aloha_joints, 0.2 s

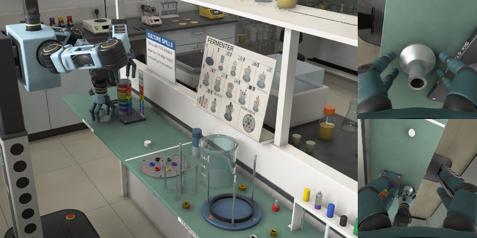R joints 110 62 -94 129 -74 95 48, 360 -198 311, 0 0 -100, -95 -32 0, 79, tips 18 -48 131, 19 48 131, -19 47 131, -19 -47 131. L joints 79 27 -116 108 -111 65 109, 352 64 25, 0 0 -100, 94 35 0, 76, tips 19 46 131, 19 -47 131, -19 -46 131, -19 46 131. Torso joints 758. Base. Camera -364 -1909 925, 46 79 -41, 86 -51 0
[1.371, 0.463, -2.016, 1.894, -1.939, 1.139, 1.909, 0.68, 0.019, 0.046, 0.131, 0.019, -0.047, 0.131, -0.019, -0.046, 0.131, -0.019, 0.046, 0.131, 1.926, 1.089, -1.638, 2.253, -1.291, 1.653, 0.842, 0.71, 0.018, -0.048, 0.131, 0.019, 0.048, 0.131, -0.019, 0.047, 0.131, -0.019, -0.047, 0.131, 0.758, 0.000, 0.000, 0.000]

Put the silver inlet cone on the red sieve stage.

[1.358, 0.459, -2.023, 1.880, -1.953, 1.127, 1.909, 0.69, 0.019, 0.046, 0.131, 0.019, -0.047, 0.131, -0.019, -0.046, 0.131, -0.019, 0.046, 0.131, 1.926, 1.090, -1.638, 2.253, -1.291, 1.653, 0.842, 0.71, 0.018, -0.048, 0.131, 0.019, 0.047, 0.131, -0.019, 0.047, 0.131, -0.019, -0.047, 0.131, 0.758, 0.000, 0.000, 0.000]
